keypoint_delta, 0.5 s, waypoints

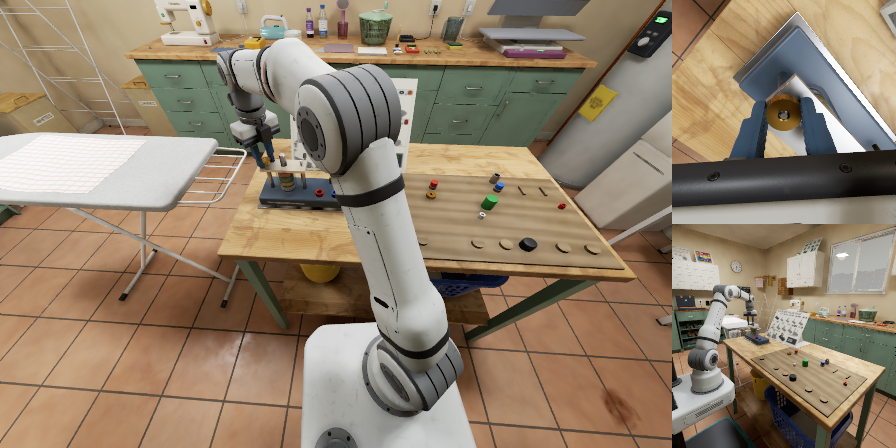R -204 385 552, 0 100 1, 67 -1 75, 28. Base. Camera 527, 0 77 63, 100 0 0

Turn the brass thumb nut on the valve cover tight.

R500500498490499489510499512
